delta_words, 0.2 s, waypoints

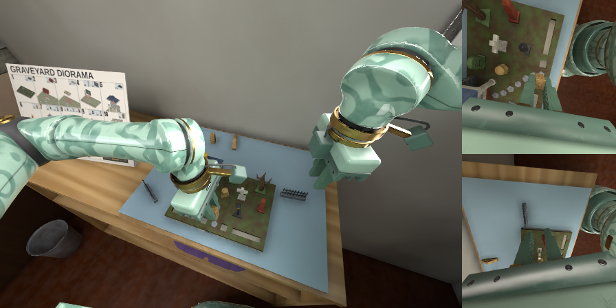R 180 296 200, -1 100 1, -2 1 -100, 21. L -43 387 170, 20 98 -7, -34 0 -94, 15. Base. Camera 1281, 0 74 67, 100 0 0

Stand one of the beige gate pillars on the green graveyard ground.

R right 36 down 3 near 6 tipnear 1 cw 10 tipright 1 L right 20 down 21 near 14 tipaway 0 close 15 B500500500
